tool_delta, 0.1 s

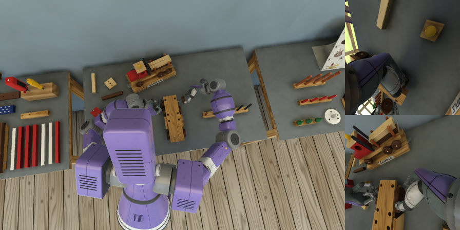R 66 1094 375, -69 45 -57, -20 64 74, 27, tips 15 17 124, 15 74 125, 6 44 63, -10 43 56. L -86 1134 363, 61 51 61, -12 -70 70, 0, tips 21 -44 80, 17 -48 125, 6 -44 75, -10 -40 66. Base. Camera 1181, 0 97 25, 100 0 0

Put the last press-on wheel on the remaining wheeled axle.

R473531506501507511484t502516497i502485497r500500500 L498500501500500500500t500500500i500500500m500500500r500500500 B500500500
